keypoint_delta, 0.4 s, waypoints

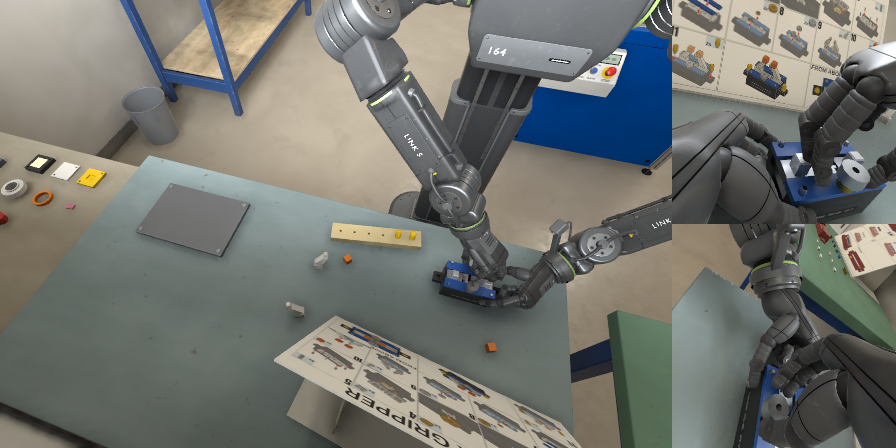R 269 615 298, -1 100 -1, 79 0 -62, 28, tips 12 18 104, 20 59 105, 5 59 105, -9 34 52, -18 33 47. L 292 648 268, -81 53 26, 31 0 95, 35, tips 13 -7 104, 13 -72 106, 5 -37 53, -8 -36 47, -19 -35 43. Base. Camera 677, -1 84 54, 100 1 0

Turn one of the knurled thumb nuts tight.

R493499502497499482506500522t500502500i500500500m500500499r500500502l500500501 L499500500495499487504499515t501483498i501517499m500500500r499501500l501500500 B500500500
